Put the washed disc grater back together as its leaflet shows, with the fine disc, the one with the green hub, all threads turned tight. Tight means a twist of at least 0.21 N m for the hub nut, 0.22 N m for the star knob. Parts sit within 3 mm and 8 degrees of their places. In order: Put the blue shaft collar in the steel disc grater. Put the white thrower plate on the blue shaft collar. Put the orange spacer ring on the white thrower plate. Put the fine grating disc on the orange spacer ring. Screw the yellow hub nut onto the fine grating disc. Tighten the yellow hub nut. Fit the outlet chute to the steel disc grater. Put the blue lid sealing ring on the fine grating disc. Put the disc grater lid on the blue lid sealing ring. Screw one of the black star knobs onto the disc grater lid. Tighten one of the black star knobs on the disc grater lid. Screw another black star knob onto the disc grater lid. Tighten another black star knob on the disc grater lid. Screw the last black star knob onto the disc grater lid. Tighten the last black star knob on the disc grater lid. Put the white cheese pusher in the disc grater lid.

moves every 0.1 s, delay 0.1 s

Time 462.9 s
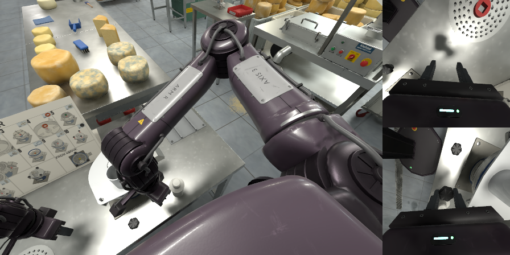C552 R472636290500600500411500546033e523537335 L396661266500600500402500517052e379556203

R487454530499466500500
R486464533499463500500
R488479528500469500500
R491492520501477500500
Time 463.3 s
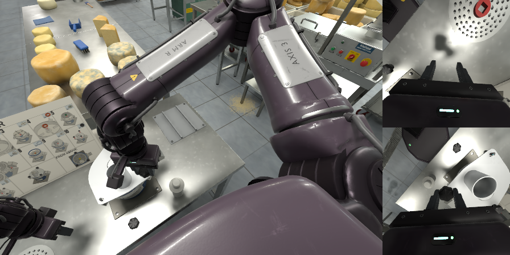C552 R466621303500600499400500498033e529524333 L396661266500600500401500517052e378556203

R495498510501487500500
hold
hold
R502500499500500500500
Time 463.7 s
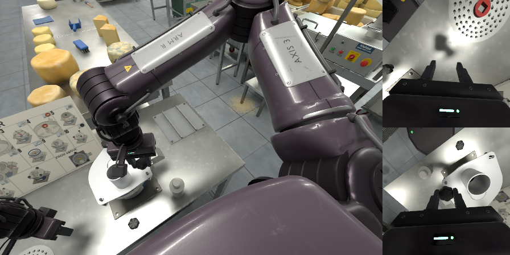C552 R465620306500600500401500486033e529523332 L396661266500600500402500517052e379556203

R502500500
hold
hold
hold
R502510499
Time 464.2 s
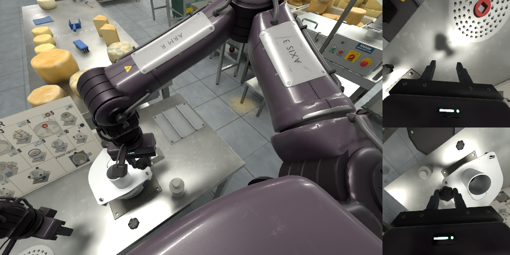C552 R465620306500600500401500486033e528523332 L396661266500600500402500517052e379556203

R502521498
R501523499
R501519500
R502514499
